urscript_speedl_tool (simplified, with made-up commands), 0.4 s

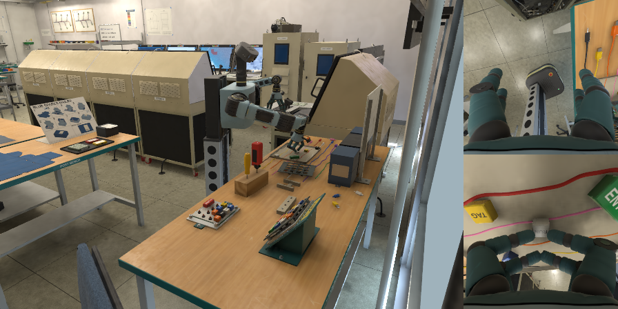R 388 690 1905, -15 98 14, -69 0 -72, 14, tips 19 -15 109, 19 16 109, -19 6 110, -19 -7 110. L 317 507 2302, 0 100 0, 71 0 -71, 112, tips 19 66 131, 19 -66 131, -19 -66 131, -19 66 131. Base. Camera 703, 0 35 94, 100 1 0

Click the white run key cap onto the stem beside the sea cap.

right: speedl(in_tool([0.007, 0.028, -0.067, 0.02, 0.02, 0.09]), a=5)
right: rq_move(255)
right: set_thumb([0.000, 0.006, -0.003])
right: set_index([0.000, -0.008, -0.005])
right: set_middle([0.000, -0.006, -0.004])
right: set_ring([0.000, 0.008, -0.004])
left: speedl(in_tool([0.000, 0.000, 0.000, 0.00, 0.00, 0.00]), a=5)
left: rq_move(0)
left: set_thumb([0.000, 0.000, 0.000])
left: set_index([0.000, 0.000, 0.000])
left: set_middle([0.000, 0.000, 0.000])
left: set_ring([0.000, 0.000, 0.000])
set_base([0.000, 0.000, 0.000])
